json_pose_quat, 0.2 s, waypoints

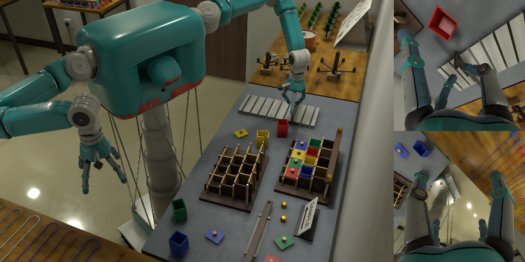R 328 -384 330, -1 -1 -100, -91 -41 1, 126, tips 0 -73 123, 72 0 123, 0 72 123, -72 0 123. L 313 521 129, -1 0 -100, -82 -57 1, 18, tips 0 16 123, 92 0 112, 0 -16 123, -93 0 111. Base. Camera 1079 -621 1045, -62 48 -62, 65 76 -5
{"right": {"position": [0.328, -0.384, 0.330], "rotation": [0.007, 0.841, -0.541, -0.002], "gripper": 0.126, "thumb": [0.000, -0.073, 0.123], "index": [0.072, 0.000, 0.123], "middle": [0.000, 0.072, 0.123], "ring": [-0.072, 0.000, 0.123]}, "left": {"position": [0.313, 0.521, 0.129], "rotation": [0.002, 0.887, -0.461, -0.007], "gripper": 0.018, "thumb": [0.000, 0.016, 0.123], "index": [0.092, 0.000, 0.112], "middle": [0.000, -0.016, 0.123], "ring": [-0.093, 0.000, 0.111]}, "base": [0.000, 0.000, 0.000]}

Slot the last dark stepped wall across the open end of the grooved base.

{"left": {"position": [0.305, 0.553, 0.125], "rotation": [0.002, 0.853, -0.522, -0.008], "index": [0.096, 0.000, 0.108], "ring": [-0.096, 0.000, 0.109]}}
